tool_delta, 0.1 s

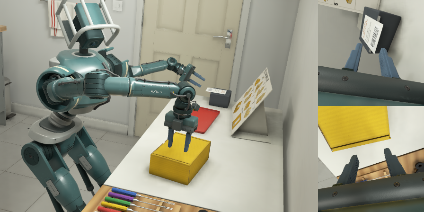R 130 656 1356, 0 100 0, 91 0 -42, 52. L 312 700 2325, 88 39 -25, -38 92 11, 35. Base. Camera 1609, 3 35 94, 100 -9 0

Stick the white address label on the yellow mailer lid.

R500500500500500500460 L506513519509500500500 B500500500
